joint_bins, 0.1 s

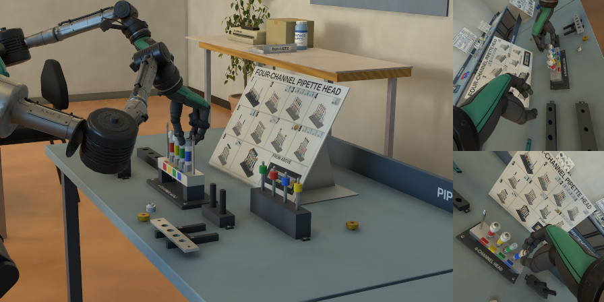R joints 73 31 -57 101 44 -88 45, 567 -62 147, -2 -2 -100, 98 19 -2, 14, tips 15 30 125, 24 59 125, 6 59 125, -10 41 61, -21 40 55. L joints 93 52 -68 84 102 -75 -29, 579 206 221, 0 0 -100, -51 86 0, 33, tips 15 -23 125, 23 -71 125, 6 -71 126, -10 -40 66, -21 -39 60. Torso joints 231. Base. Camera -67 -1651 548, 41 88 -24, 91 -42 0

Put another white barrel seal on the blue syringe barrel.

128 128 128 128 128 128 128 0 128 128 128 128 128 128 128 128 128 128 128 128 128 128 128 128 128 128 128 128 128 128 90 128 128 128 128 128 128 128 128 128 128 128 128 128 128 128 128 128 128 128
